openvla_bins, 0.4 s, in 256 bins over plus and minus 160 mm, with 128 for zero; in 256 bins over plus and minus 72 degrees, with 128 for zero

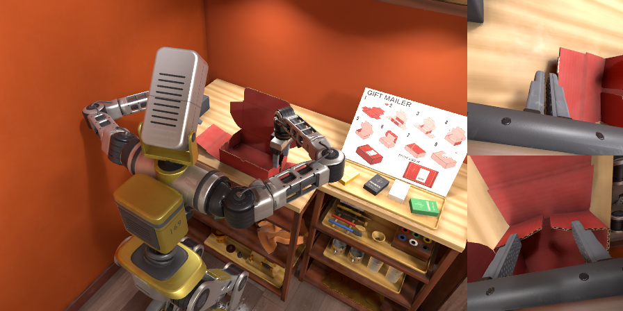R 186 13 1396, 2 73 68, -57 57 -59, 71. L -157 -154 1586, 51 45 73, 71 26 -65, 5. Base. Camera 1036, -2 -74 -67

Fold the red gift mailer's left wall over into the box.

128 128 128 128 128 128 167 136 155 153 128 129 129 18 128 128 128
